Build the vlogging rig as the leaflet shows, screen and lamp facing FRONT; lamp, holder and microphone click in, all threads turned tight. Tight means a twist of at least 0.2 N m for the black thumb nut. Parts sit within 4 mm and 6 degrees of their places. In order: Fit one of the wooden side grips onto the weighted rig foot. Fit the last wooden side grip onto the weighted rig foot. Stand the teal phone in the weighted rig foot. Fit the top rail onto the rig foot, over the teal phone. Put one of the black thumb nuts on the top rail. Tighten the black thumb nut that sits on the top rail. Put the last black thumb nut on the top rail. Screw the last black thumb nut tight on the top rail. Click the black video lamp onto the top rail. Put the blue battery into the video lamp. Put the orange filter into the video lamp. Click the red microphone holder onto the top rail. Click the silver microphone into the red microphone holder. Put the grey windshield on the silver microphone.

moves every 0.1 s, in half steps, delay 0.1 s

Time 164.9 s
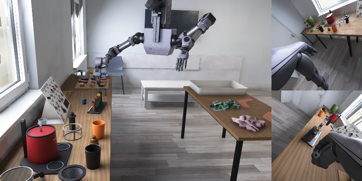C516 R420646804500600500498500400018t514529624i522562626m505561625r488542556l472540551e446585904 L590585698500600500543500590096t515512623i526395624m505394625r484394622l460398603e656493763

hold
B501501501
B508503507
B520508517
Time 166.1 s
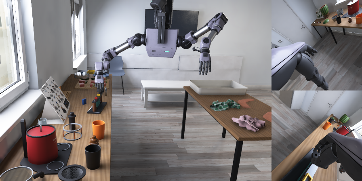C516 R437646728500600500521500402018t515529624i522562626m505561625r488543556l472540551e439585832 L627585666500600500520500598096t515512623i526395624m505394625r484394622l460398603e677493745

Ri498482493m500489496 B512504511
hold
hold
hold
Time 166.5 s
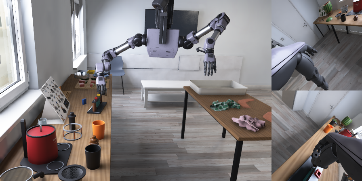C516 R439647723500600500523500403018t515529624i522562626m505561625r488543556l472540551e439585826 L630585664500600500518500598096t515512623i526395624m505394625r484394622l460398603e678493744

hold
hold
R491500495500488500500
R483500489500474500500
R474496481500460500500
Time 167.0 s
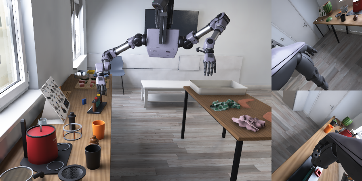C516 R438647722500600500529500404018t515529624i522562626m505561625r488543556l472540551e439586824 L630585664500600500518500598096t515512623i526395624m505394625r484394622l460398603e678493744

R469496478500448500500
R464496474500442500500
R465496472500438500500
R465496472500438500500
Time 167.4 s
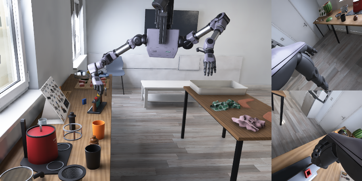C516 R431646718500600500561500421018t515529624i522562626m505561625r488543556l472540551e442593808 L630585664500600500518500598096t515512623i526395624m505394625r484394622l460398603e678493744

R464498474502440501500
R467506477502442501500
R470514479502448501500
R483524486502466501500
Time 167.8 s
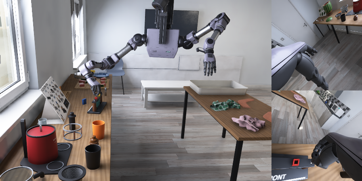C516 R424646712501600500589499454018t515529624i522562626m505561625r488543556l472540551e448595782 L630585664500600500518500598096t515512623i526395624m505394625r484394622l460398603e678493744

R492532493502484501500
R496526503
hold
hold
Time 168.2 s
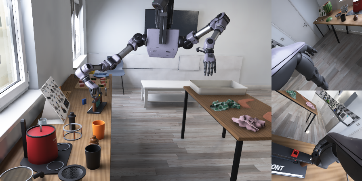C516 R423651711502600500593499464018t515529624i522562626m505561625r488543556l472540551e451594775 L630585664500600500518500598096t515512623i526395624m505394625r484394622l460398603e678493744

hold
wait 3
R497502501
hold
Rt503527490i498481493m500489495
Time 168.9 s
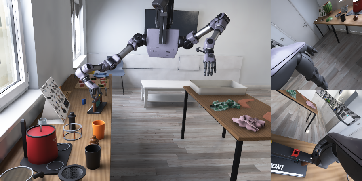C516 R422652711501600501593499464018t515529624i522562626m505561625r488543556l472540551e451594775 L630585664500600500518500598096t515512623i526395624m505394625r484394622l460398603e678493744

hold
hold
R500504500
R500510500
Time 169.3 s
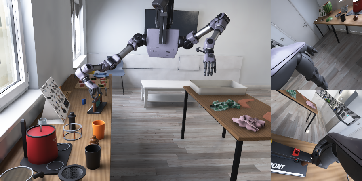C516 R422652711501600501593499464018t515529624i522562626m505561625r488543556l472540551e451594775 L630585664500600500518500598096t515512623i526395624m505394625r484394622l460398603e678493744

R500512500
R500510500
R500508500
R500510500
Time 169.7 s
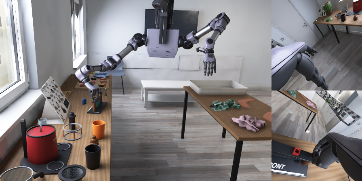C516 R422654711501600501593499464018t515529624i522562626m505561625r488543556l472540551e451594774 L630585664500600500518500598096t515512623i526395624m505394625r484394622l460398603e678493744

hold
hold
hold
R500504500t504524492i499483494m500490496
